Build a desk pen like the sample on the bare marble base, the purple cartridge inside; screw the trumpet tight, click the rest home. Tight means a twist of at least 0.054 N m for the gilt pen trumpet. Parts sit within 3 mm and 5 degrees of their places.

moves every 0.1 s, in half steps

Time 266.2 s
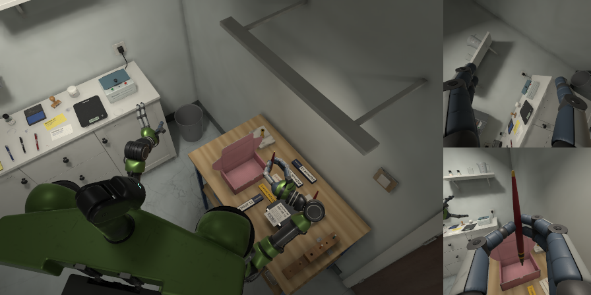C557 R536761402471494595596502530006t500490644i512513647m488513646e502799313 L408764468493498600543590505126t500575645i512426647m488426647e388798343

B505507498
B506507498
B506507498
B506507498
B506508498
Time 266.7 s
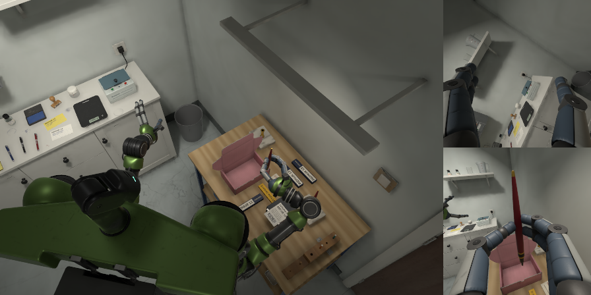C557 R534761406471494596596502529006t500490644i512513647m488513646e499799316 L406764473493498600543590505126t500575645i512426647m488426647e385798347

B506509498
B506509497
B507509497
B507509497
B507508498
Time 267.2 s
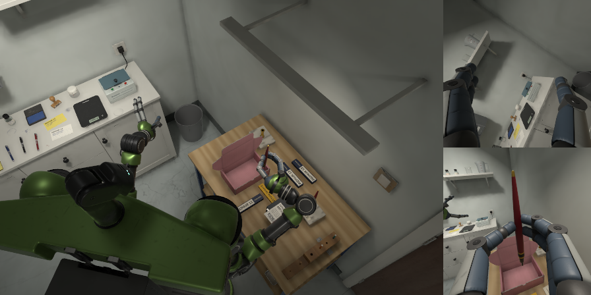C557 R531761409472494596596502528006t500490644i512513647m488513646e496799319 L403764477494498600543590504126t500575645i512426647m488426647e382798352

B507508498
B507509498
B507509497
B507509497
B507508498
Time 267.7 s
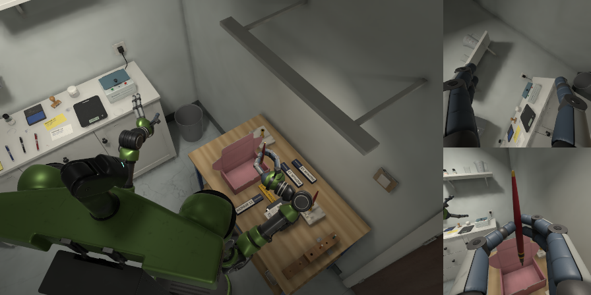C557 R528761412473494596596502527006t500490644i512513647m488513646e492799323 L401764482495498600543590504126t500575645i512426647m488426647e378798357

B506508498
B506508498
B506508497
B506508498
B505507498
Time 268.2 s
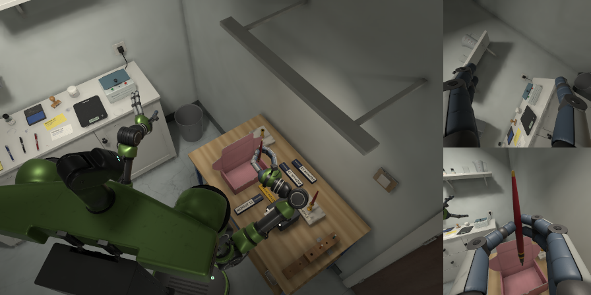C557 R525761416474494596596502526006t500490644i512513647m488513646e489799327 L399764486496498600543590504126t500575645i512426647m488426647e375798361

B505507498
B505506498
B505506498
B504505499
B504505499
